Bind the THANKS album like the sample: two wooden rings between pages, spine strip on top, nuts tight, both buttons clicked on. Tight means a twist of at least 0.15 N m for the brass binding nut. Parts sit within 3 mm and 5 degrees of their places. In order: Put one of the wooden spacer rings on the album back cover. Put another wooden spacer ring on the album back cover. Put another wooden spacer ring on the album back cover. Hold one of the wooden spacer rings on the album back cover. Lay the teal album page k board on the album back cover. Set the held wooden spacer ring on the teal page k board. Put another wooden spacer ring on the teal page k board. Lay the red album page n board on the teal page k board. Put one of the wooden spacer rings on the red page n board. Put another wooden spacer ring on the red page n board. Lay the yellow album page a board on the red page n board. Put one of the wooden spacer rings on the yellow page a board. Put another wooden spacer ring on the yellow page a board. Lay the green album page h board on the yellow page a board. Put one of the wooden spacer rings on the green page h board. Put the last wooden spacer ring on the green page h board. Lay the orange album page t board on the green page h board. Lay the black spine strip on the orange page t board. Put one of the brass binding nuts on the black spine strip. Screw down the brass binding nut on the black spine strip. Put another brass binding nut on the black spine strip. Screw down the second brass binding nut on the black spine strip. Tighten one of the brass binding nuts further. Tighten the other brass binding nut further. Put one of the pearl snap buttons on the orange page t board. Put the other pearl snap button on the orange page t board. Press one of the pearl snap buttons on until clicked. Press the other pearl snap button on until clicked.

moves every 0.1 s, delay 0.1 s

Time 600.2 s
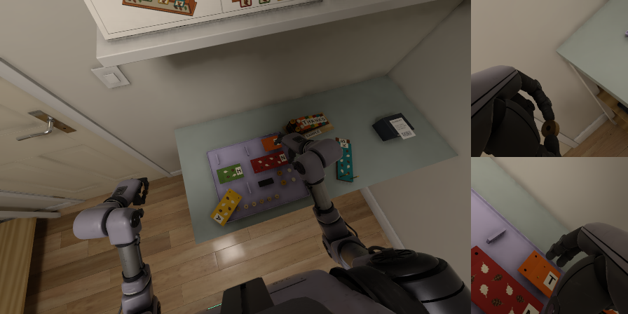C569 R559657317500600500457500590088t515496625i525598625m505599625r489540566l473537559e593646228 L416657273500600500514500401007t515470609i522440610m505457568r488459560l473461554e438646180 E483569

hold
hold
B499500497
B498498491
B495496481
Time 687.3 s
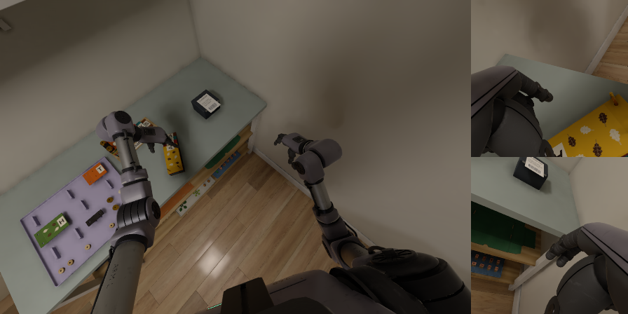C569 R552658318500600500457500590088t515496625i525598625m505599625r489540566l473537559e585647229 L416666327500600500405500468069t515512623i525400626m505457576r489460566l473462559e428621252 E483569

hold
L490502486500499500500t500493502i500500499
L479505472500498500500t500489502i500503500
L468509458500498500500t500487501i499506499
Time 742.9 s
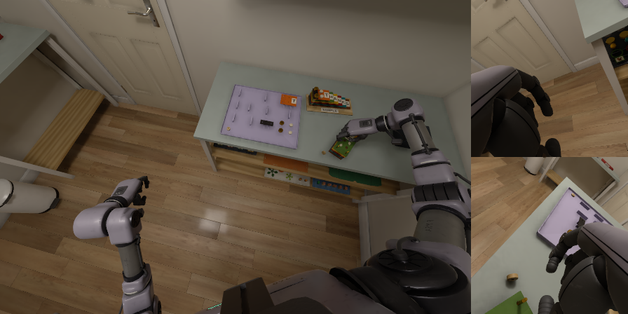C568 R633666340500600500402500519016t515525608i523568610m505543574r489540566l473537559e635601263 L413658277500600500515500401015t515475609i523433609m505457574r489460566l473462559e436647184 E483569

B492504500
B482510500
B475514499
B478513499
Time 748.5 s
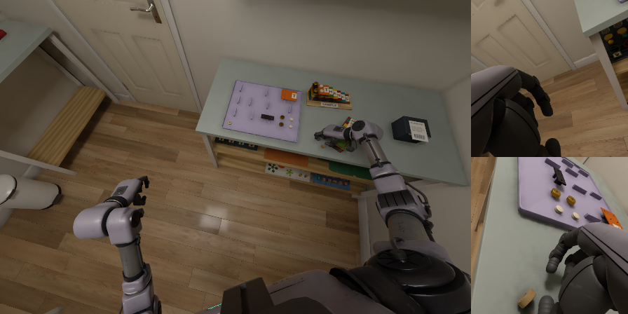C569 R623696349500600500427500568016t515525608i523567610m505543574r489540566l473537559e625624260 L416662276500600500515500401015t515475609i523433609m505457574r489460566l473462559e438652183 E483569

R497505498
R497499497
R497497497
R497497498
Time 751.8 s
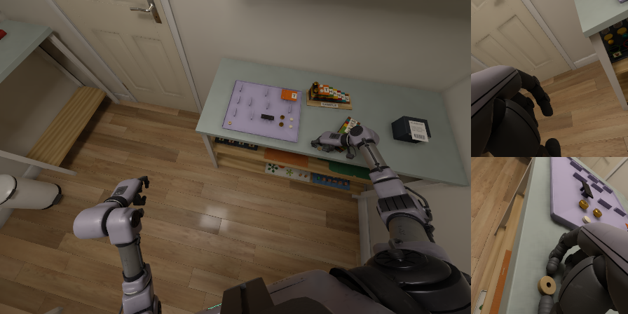C569 R620699342500600500416500554016t515525608i523567610m505543574r489540566l473537559e627624256 L416662276500600500515500401015t515475609i523433609m505457574r489460566l473462559e438652183 E483569

hold
hold
Rt500503500i499497500
Rt500505500i499495500
hold
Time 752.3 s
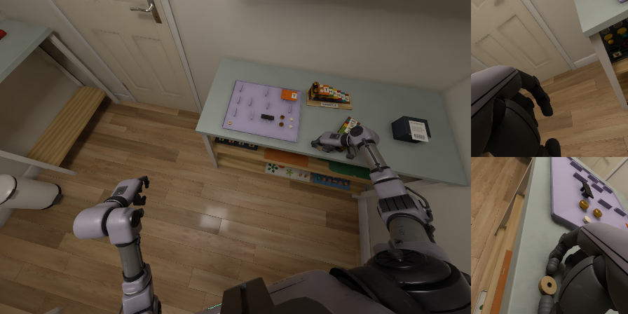C569 R620699341500600500416500554012t515527608i522565610m505543574r489540566l473537559e627624256 L416662276500600500515500401015t515475609i523433609m505457574r489460566l473462559e438652183 E483569

Ri499495500
Ri499496500
Rt500501500
Rt501499500i500499499m500500499
Rt501502499i500497498m500500497r500500498l500500498
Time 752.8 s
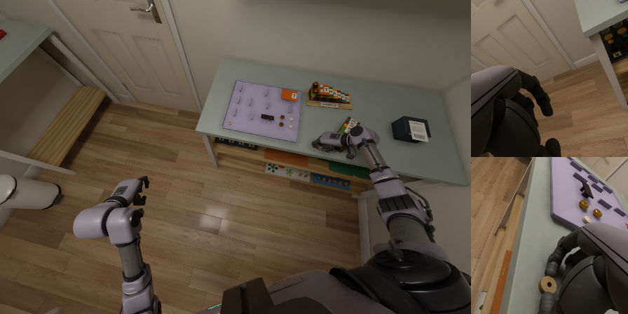C569 R620699341500600500416499554008t515529608i522560610m505543574r489540566l473537559e627624256 L416662276500600500515500401015t515475609i523433609m505457574r489460566l473462559e438652183 E483569

Rr500500497
Rt500505499i500496499m500500497l500500497
Rm500500497r500500497
Ri500496499m500500497r500500497l500500498
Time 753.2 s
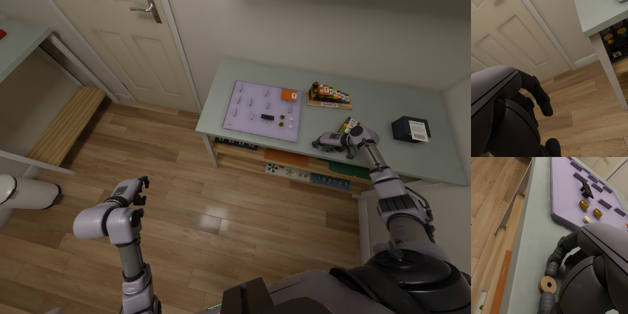C569 R620699341500600500416500554007t515529608i522560609m505543571r489540563l473537557e627624256 L416662276500600500515500401015t515475609i523433609m505457574r489460566l473462559e438652183 E483569

Ri500495498m500500497l500500498
Rm500500497r500501497l500500498
Rm500500497l500501498
R501497500
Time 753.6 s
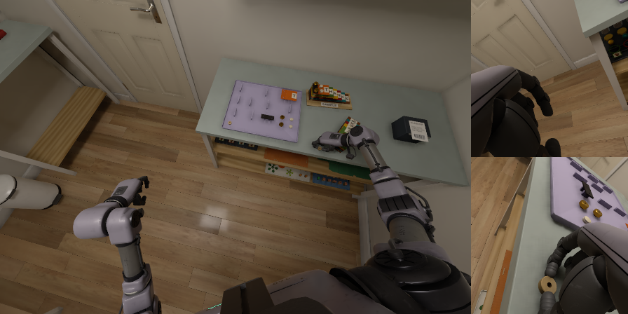C569 R620699341500600500416500554007t515530608i522560610m505543567r489540559l473537554e627624256 L416662276500600500515500401015t515475609i523433609m505457574r489460566l473462559e438652183 E483569

R500492500m500501498r500501499l500501499
R500482500
R500471501
R501458500r500501499l500501499
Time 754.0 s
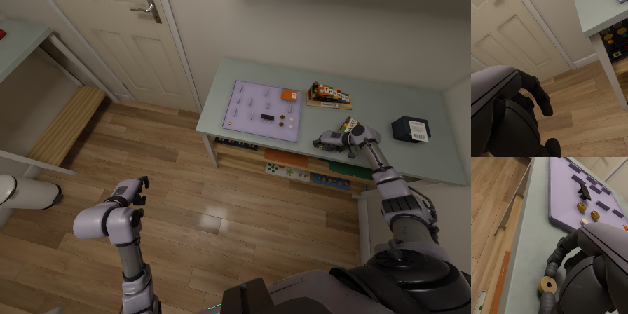C569 R620695341500600500416500554007t515530608i522560610m505544565r488542558l473539553e632620254 L416662276500600500515500401015t515475609i523433609m505457574r489460566l473462559e438652183 E483569

R501448500
R500449500
R499458500
R499473500
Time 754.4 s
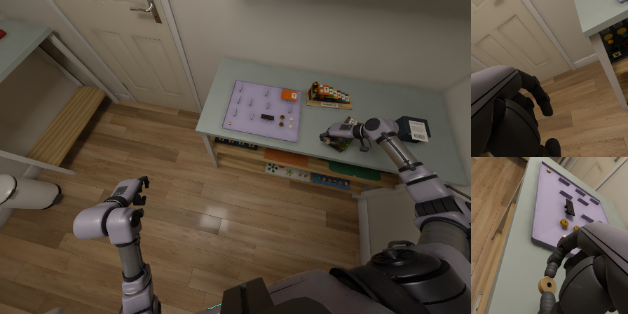C569 R620675342500600501416500554007t515530608i522559610m505544564r488542557l472539552e643602253 L416662276500600500515500401015t515475609i523433609m505457574r489460566l473462559e438652183 E483569

hold
hold
hold
R500500500
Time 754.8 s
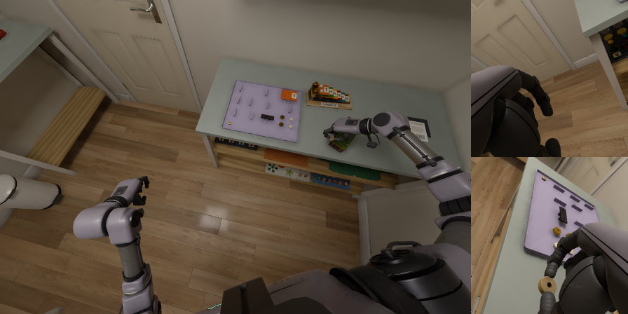C569 R620670341500600500416500554007t515530608i522559610m505544564r488542557l472539552e644599253 L416662276500600500515500401015t515475609i523433609m505457574r489460566l473462559e438652183 E483569

B501501499
B505507492
B513518480
B523530466
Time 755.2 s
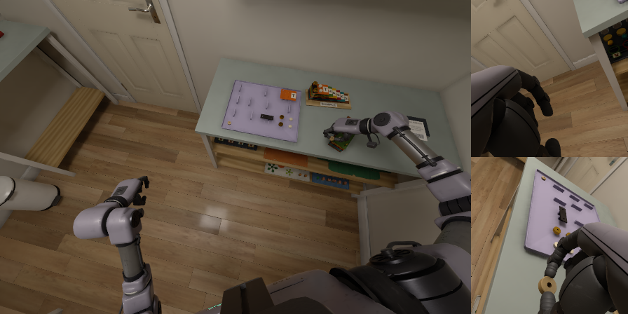C569 R620670340500600500418500557007t515530608i522559610m505544564r488542557l472539552e643599252 L414663280500600500512500401015t515475609i523433609m505457574r489460566l473462559e435652186 E483569

B532540454
B537546447
B539548444
B536545448
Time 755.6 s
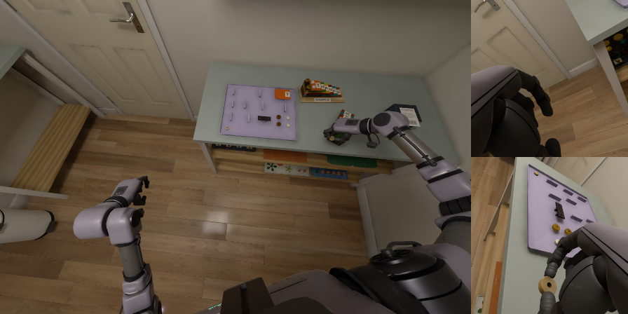C569 R613668335500600501418499557007t515530608i522559610m505544564r488542557l472539552e635596246 L407660276500600500512500401015t515475609i523433609m505457574r489460566l473462559e427649183 E483569

B530538456
R502499500499500499500 B522527468
B511514483
hold
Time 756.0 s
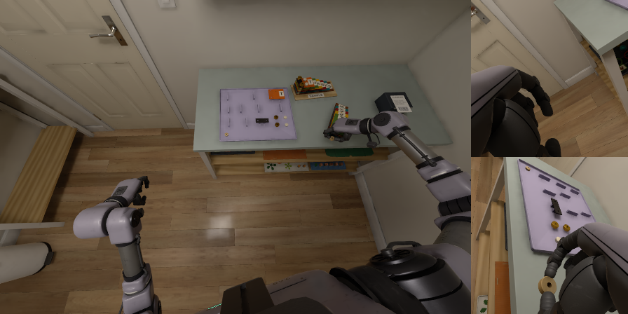C569 R617666339500600500417500556007t515530608i522559610m505544564r488542557l472539552e640595250 L412658278500600500513500401015t515475609i523433609m505457574r489460566l473462559e432648184 E483569

hold
hold
hold
hold
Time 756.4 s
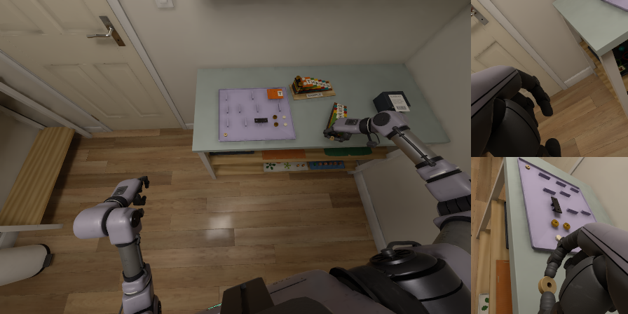C569 R617666339500600500416500555007t515530608i522559610m505544564r488542557l472539552e641595251 L412658276500600500514500401015t515475609i523433609m505457574r489460566l473462559e434648183 E483569

hold
hold
R501500502500501500500
R506502509500505500500
R513504518500511500500
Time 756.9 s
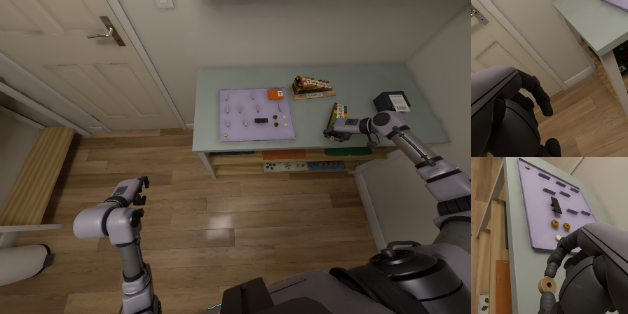C569 R618666341500600500418500557007t515530608i522559610m505544564r488542557l472539552e640597251 L413658276500600500514500401015t515475609i523433609m505457574r489460566l473462559e434648183 E483569

R520506530500518500500
R525507538501524500500
R526508540501525500500
R526508538500524499500
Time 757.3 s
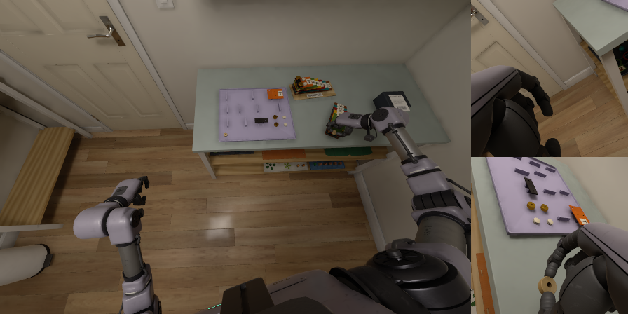C569 R626669352499600500435500576007t515530608i522559610m505544564r488542557l472539552e631608258 L412658276500600500514500401015t515475609i523433609m505457574r489460566l473462559e434648183 E483569

R519506530500519499500
R512504520501512499500
R508502510501507499500
R506502506500504499500
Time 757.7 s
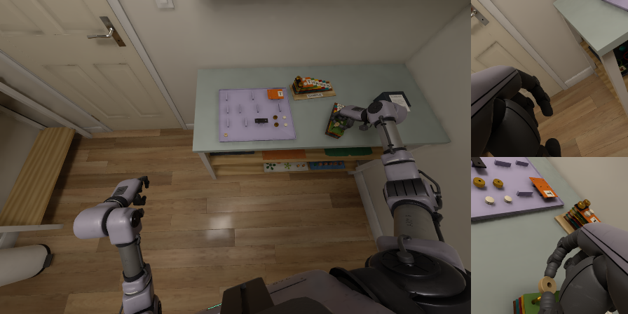C569 R633671363499600500453500588007t515530608i522559610m505544564r488542557l472539552e623613266 L413658276500600500514500401015t515475609i523433609m505457574r489460566l473462559e434648183 E483569

R503500504500502499500
hold
hold
hold
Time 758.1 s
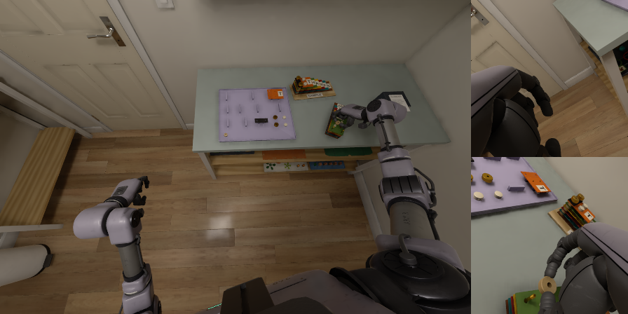C569 R634671364500600500456500590007t515530608i522559610m505544564r488542557l472539552e622613267 L413658276500600500514500401015t515475609i523433609m505457574r489460566l473462559e434648183 E483569

R501511500
R502520499
R500521499
R500515500
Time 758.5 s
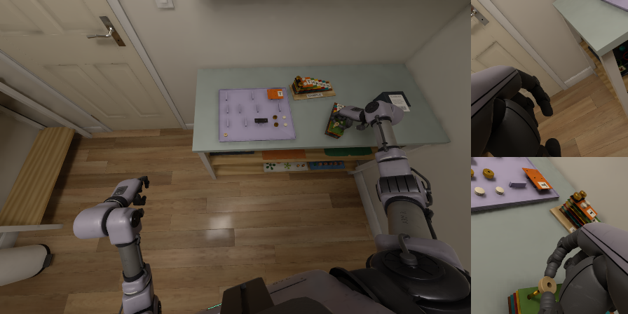C569 R634676364500600500456500590007t515530608i522559610m505544564r488542557l472539552e620614268 L412658276500600500514500401015t515475609i523433609m505457574r489460566l473462559e434648183 E483569

R501514501
R501514500
R500513500
R499511500
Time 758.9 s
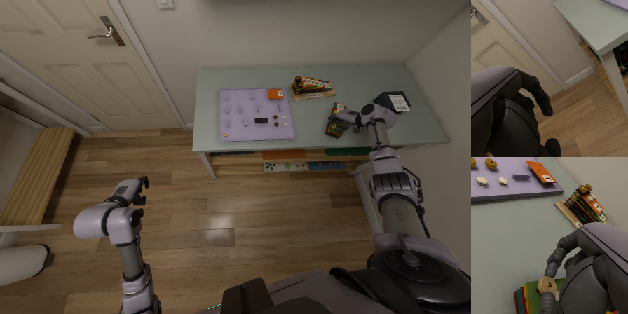C569 R634682364500600500456500590007t515530608i522559610m505544564r488542557l472539552e617616271 L413658276500600500514500401015t515475609i523433609m505457574r489460566l473462559e434648183 E483569

R500506500
R500502500
hold
hold
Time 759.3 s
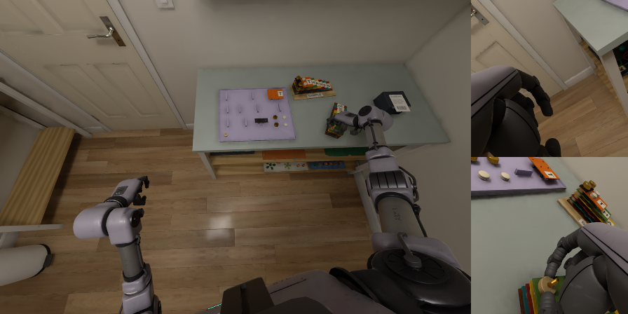C569 R634684364500600500456500590007t515530608i522559610m505544564r488542557l472539552e616616271 L413658276500600500514500401015t515475609i523433609m505457574r489460566l473462559e434648183 E483569

Ri500497499
Rt500501500i500499500
Rt500499500i500501500
hold
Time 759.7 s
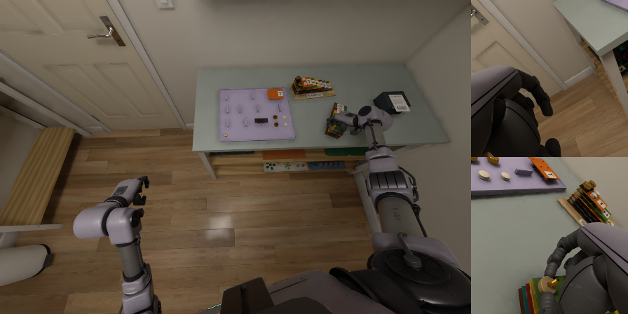C569 R634684364500600500456500590008t515529609i522560610m505544564r488542557l472539552e616616271 L413658276500600500514500401015t515475609i523433609m505457574r489460566l473462559e434648183 E483569

Rt500499500
Rt500499500i500501500
Rt500497500i500503500
Rt501495500i501507500m500499503r500499503l500499502
Rt501496500m500499506r500499505l500499504
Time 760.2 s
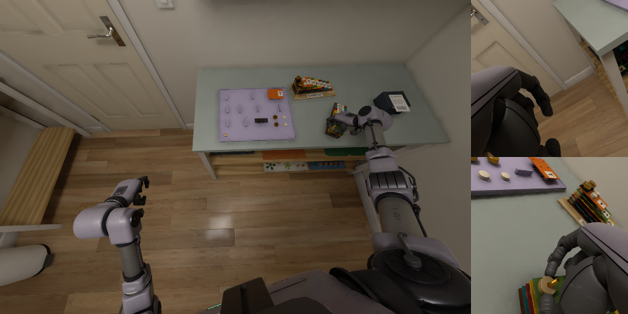C569 R634684364500600500456500590015t515525608i523566610m505544566r488542558l473539553e616616271 L413658276500600500514500401015t515475609i523433609m505457574r489460566l473462559e434648183 E483569

Rt500499500m500500506r500498506l500498505
Rt500501500m500500506r500499505l500499505
Rm500500504r500499504
R500499500
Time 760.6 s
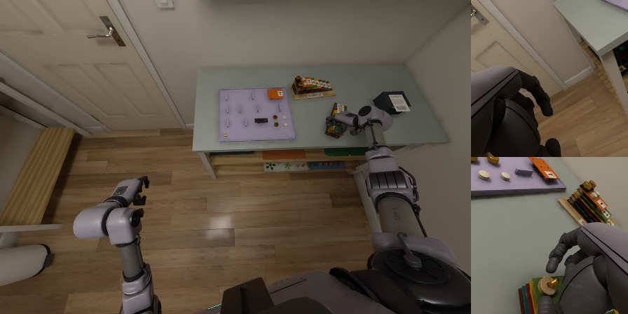C569 R634684364500600500456500590016t515525609i523568610m505543573r489540564l473538559e616616271 L413658276500600500514500401015t515475609i523433609m505457574r489460566l473462559e434648183 E483569

R501494500l500500501
R501487500m500500501r500500501
R501474500
R500463500
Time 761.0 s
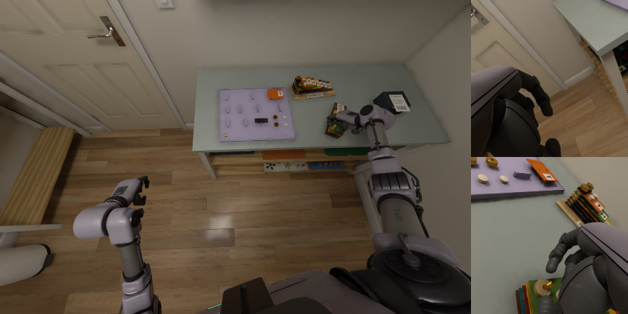C569 R634677364500600500456500590016t515525608i523568610m505543574r489540566l473538559e619615269 L412658276500600500514500401015t515475609i523433609m505457574r489460566l473462559e434648183 E483569

R500462500
R500470500
R499482500
hold
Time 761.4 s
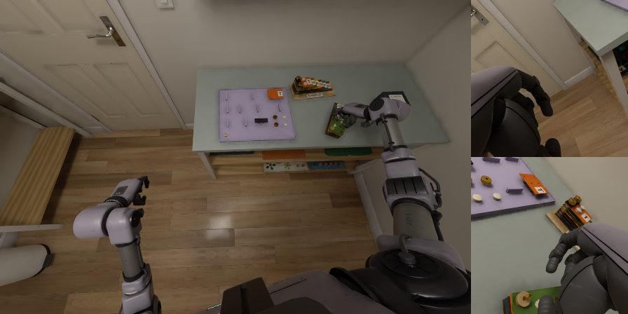C569 R634666364500600500456500590016t515525608i523568610m505543574r489540566l473538559e625611266 L413658276500600500514500401015t515475609i523433609m505457574r489460566l473462559e434648183 E483569

hold
hold
Rt504502501i500503502m500500501
Rt524515503i501517508m500499515r500499506l500500501
Rt543534496i505550504m500529545r500508533l501499513
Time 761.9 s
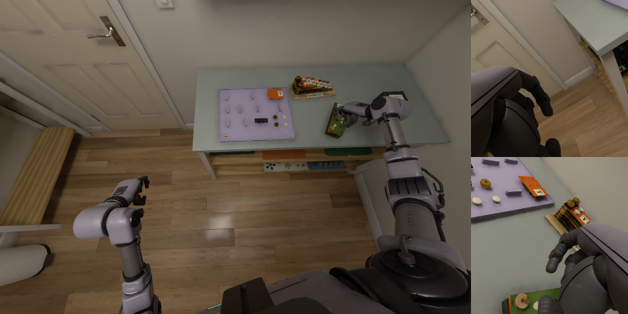C569 R634666364500600500456500590015t523528610i523573614m505542578r489540567l473538560e625611266 L413658276500600500514500401015t515475609i523433609m505457574r489460566l473462559e434648183 E483569

Rt544551481i506560492m500582544r497550553l496522540
Rt522559467i506552480m500602514r492594531l487565537
Rt498547470m500576486r491594496l483581511
Rt489527482i501511490l487559489
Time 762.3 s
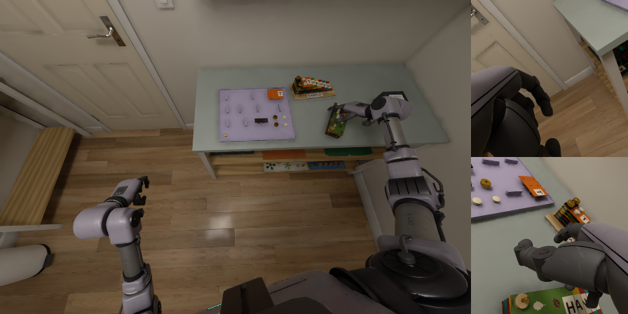C569 R634666364500600500456500590035t569585587i529636604m505632620r484609620l465578605e625611266 L413658276500600500514500401015t515475609i523433609m505457574r489460566l473462559e434648183 E483569

Rt494507496i500500501m500506495r498516489
Rt497493506i497478519m500480512r500496504l499503497
Rt493479512i494445530m500433515r505454521l504483510
Rt481466510i492424523m500404482r508412501l512441509
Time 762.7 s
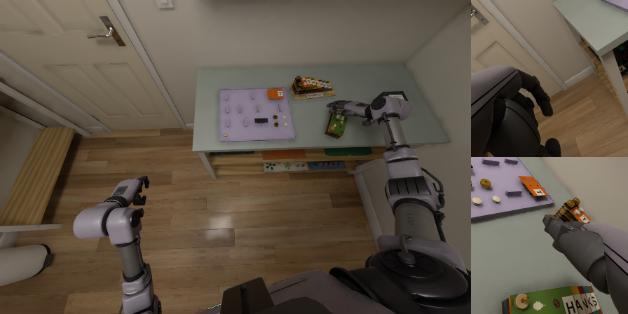C569 R634666364500600500456500590021t559596581i529629611m505634617r481637605l457617591e625611266 L413658276500600500514500401015t515475609i523433609m505457574r489460566l473462559e434648183 E483569

Rt469457501i493430507m500424455r507412463l515424479
Rt472465495m500465457r504448447l511444461
Ri498482496m500493480l504478466
Ri500495498m500498493
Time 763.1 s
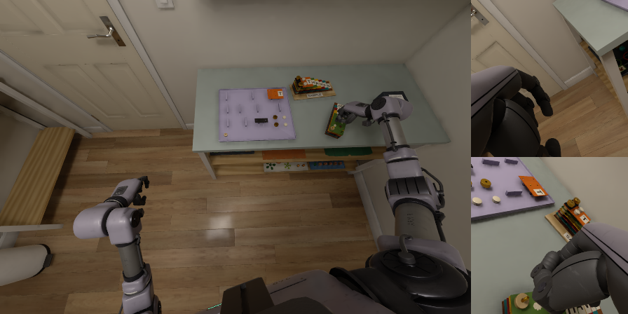C569 R634666364500600500456500590000t531551586i520547625m505544580r489541573l473539570e625611266 L413658276500600500514500401015t515475609i523433609m505457574r489460566l473462559e434648183 E483569

Rt491496495m500500495r500499496l500499494
R491501500501499501500t493498497l500500495
R475502499502497503500t497500497i500501500m500500498r500500499
R457504498502495504500i500502501
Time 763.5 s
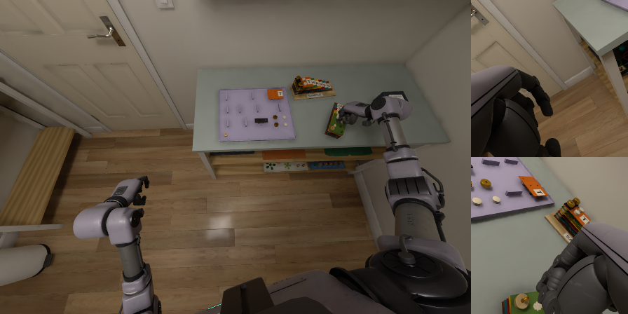C569 R632666364499600501455499589000t522543583i520545624m505544575r489540566l473537560e625612264 L413658276500600500514500401015t515475609i523433609m505457574r489460566l473462559e434648183 E483569

R446506498503493506500i500502501
R440507498504492507500t500501498
R438506497504492507500
R437506497504493506500
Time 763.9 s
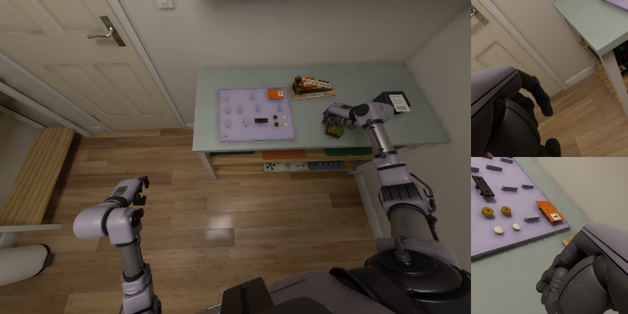C569 R607669363490599505446490583000t521544581i520547625m505543574r489540566l473537559e621619261 L413658276500600500514500401015t515475609i523433609m505457574r489460566l473462559e434648183 E483569

R435506497505492507500
R436506497505492507500
R438506498505492506500
R438506498505492506500
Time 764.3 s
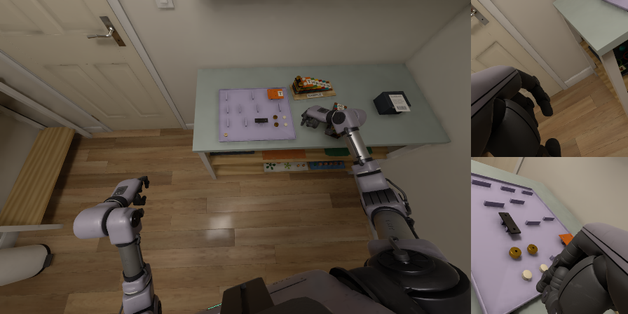C569 R583671362482598510439481577000t521544580i520547625m505543574r489540566l473537559e611629259 L413658276500600500514500401015t515475609i523433609m505457574r489460566l473462559e434648183 E483569

R437506498505493506500
R438506498505493506500
R438506498506492506500
R438506498506492506500
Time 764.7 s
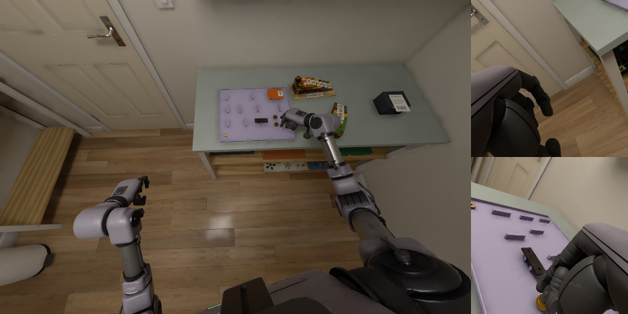C569 R557673362473595515434470569000t521544580i520547625m505543574r489540566l473537559e594638260 L413658276500600500514500401015t515475609i523433609m505457574r489460566l473462559e434648183 E483569

R437507497506493506500
R436506497506493506500
R436506497507493505500
R437506498507493505500
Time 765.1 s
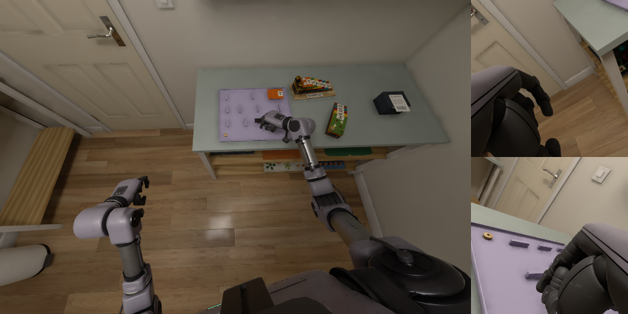C569 R528676361462590520429458557000t521544580i520547625m505543574r489540566l473537559e575643260 L413658276500600500514500401015t515475609i523433609m505457574r489460566l473462559e434648183 E483569

R438507498507493505500
R438507498507493505500
R439506498507493505500
R445507497506494504500
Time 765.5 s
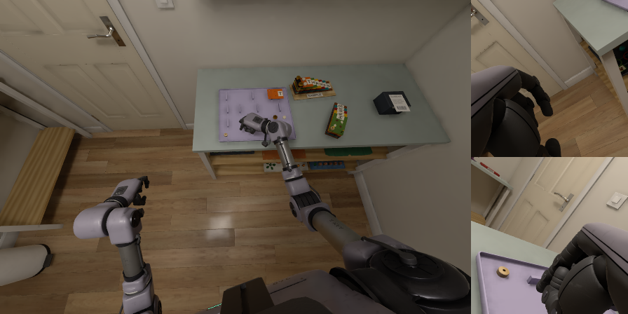C569 R505678361455586524427449546000t521544580i520547625m505543574r489540566l473537559e558643261 L413658276500600500514500401015t515475609i523433609m505457574r489460566l473462559e434648183 E483569

R458510498505496503500
R476509499503498502500
R491505499
hold
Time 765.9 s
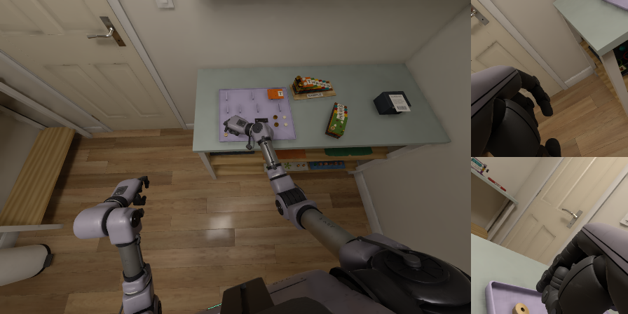C569 R490682360451583527427444539000t521544580i520547625m505543574r489540566l473537559e550641263 L413658276500600500514500401015t515475609i523433609m505457574r489460566l473462559e434648183 E483569

hold
hold
R502511501
R503520501
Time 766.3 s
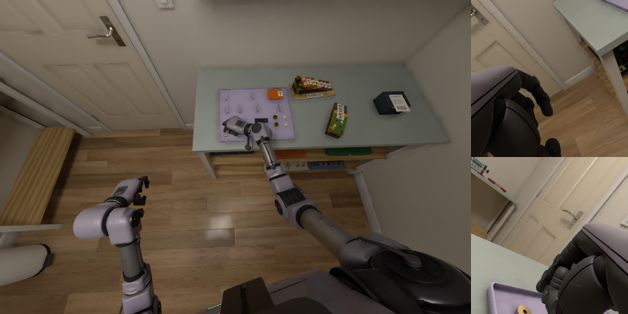C569 R490683360450583527427444539000t521544580i520547625m505543574r489540566l473537559e551641263 L413658276500600500514500401015t515475609i523433609m505457574r489460566l473462559e434648183 E483569

R503521501
R502513501
R500507500
hold
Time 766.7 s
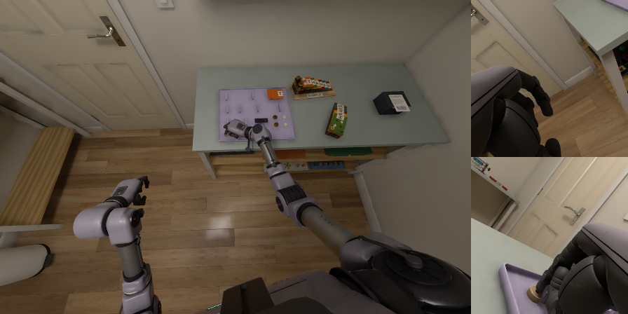C569 R491689361450583527427444539000t521544580i520547625m505543574r489540566l473537559e551640265 L413658276500600500514500401015t515475609i523433609m505457574r489460566l473462559e434648183 E483569

hold
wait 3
R500501500
hold
R502502500
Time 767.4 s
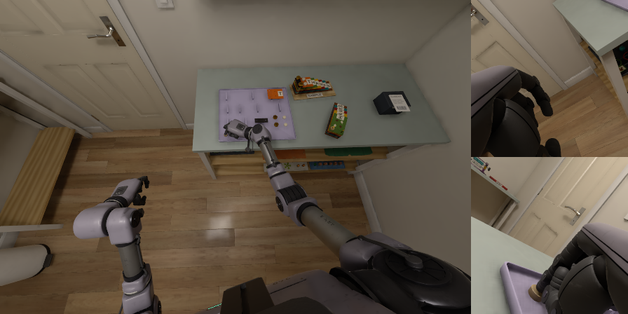C569 R490689361450583527427444539000t521544580i520547625m505543574r489540566l473537559e551640265 L413658276500600500514500401015t515475609i523433609m505457574r489460566l473462559e434648183 E483569

R506502500
R510501500
R512501501
R511501500
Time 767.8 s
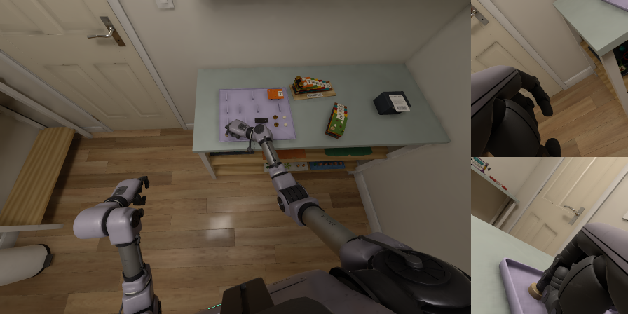C569 R494690361450583527427444539000t521544580i520548625m505543574r489540566l473537559e554641265 L413658276500600500514500401015t515475609i523433609m505457574r489460566l473462559e434648183 E483569

R511501500i500498499
R508501500
hold
R501501500i500499500
